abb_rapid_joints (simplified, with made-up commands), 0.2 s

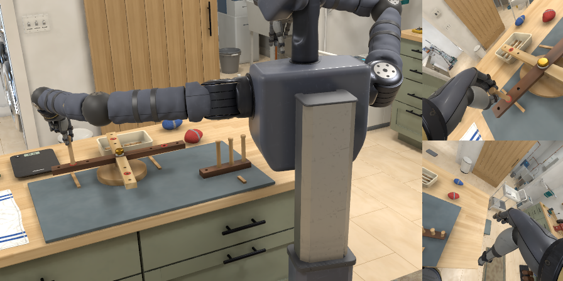R joints 120 27 -80 109 -94 98 -100, 466 -46 1353, 0 0 -100, 100 0 0, 96, tips 15 -12 123, 21 106 124, 4 106 125, -13 107 122, -28 104 102. L joints 73 80 -78 48 121 -57 -48, 501 692 1079, 3 -6 -100, -99 10 -4, 4, tips 15 -39 124, 24 -61 125, 6 -55 124, -10 -42 56, -22 -42 51. Torso joints 817. Base. Camera -1292 456 1771, 91 -13 -38, -16 -99 -5
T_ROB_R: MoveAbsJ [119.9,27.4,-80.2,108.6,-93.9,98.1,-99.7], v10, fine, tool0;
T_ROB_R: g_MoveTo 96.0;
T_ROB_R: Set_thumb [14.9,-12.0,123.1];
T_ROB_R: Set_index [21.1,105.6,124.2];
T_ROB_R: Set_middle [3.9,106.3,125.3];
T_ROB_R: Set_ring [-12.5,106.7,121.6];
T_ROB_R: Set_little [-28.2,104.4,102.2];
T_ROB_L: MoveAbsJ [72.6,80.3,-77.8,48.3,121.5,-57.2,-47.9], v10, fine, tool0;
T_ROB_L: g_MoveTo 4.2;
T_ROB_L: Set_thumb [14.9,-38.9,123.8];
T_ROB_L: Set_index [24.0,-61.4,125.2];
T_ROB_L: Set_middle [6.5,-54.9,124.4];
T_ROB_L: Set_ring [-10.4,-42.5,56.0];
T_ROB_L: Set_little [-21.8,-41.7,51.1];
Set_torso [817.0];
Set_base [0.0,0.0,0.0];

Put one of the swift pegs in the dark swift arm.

T_ROB_R: MoveAbsJ [119.9,27.2,-80.3,108.2,-94.0,98.1,-99.8], v10, fine, tool0;
T_ROB_L: MoveAbsJ [71.5,79.4,-77.8,46.8,122.4,-56.8,-49.1], v30, fine, tool0;
T_ROB_L: g_MoveTo 0.0;
T_ROB_L: Set_thumb [17.6,-54.2,118.1];
T_ROB_L: Set_index [21.7,-49.2,121.2];
T_ROB_L: Set_middle [6.4,-51.8,123.0];
T_ROB_L: Set_ring [-10.7,-42.4,55.9];
T_ROB_L: Set_little [-21.0,-40.9,52.0];
